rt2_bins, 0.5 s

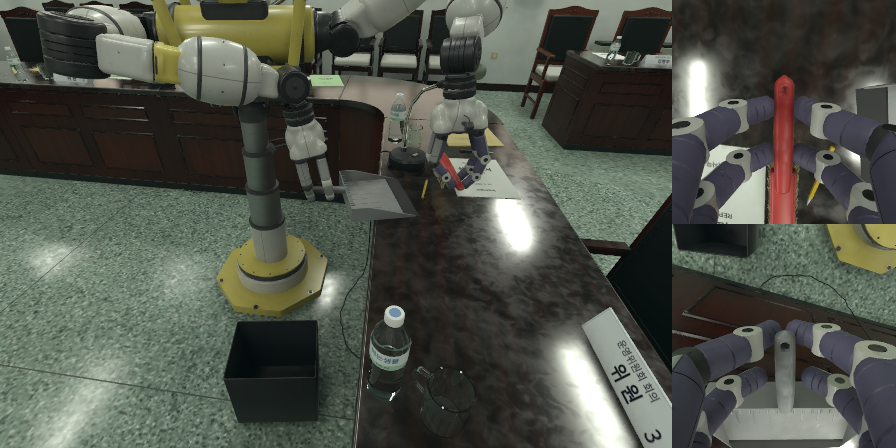R 448 235 785, -1 20 -98, -100 -5 0, 3, tips 30 -14 235, 29 14 235, -29 33 234, -29 -33 235. L 530 643 856, 12 13 -98, -14 -98 -15, 15, tips 30 20 234, 29 -21 234, -29 -21 234, -29 20 234. Camera 1411 183 1359, -80 9 -59, 11 99 1

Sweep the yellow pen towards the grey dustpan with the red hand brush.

0 128 138 125 128 129 128 252 128 128 128 128 128 128 128 128 128 128 128 128 128 128 128 128 128 128 254 128 128 128 128 128 128 128 128 128 128 128 128
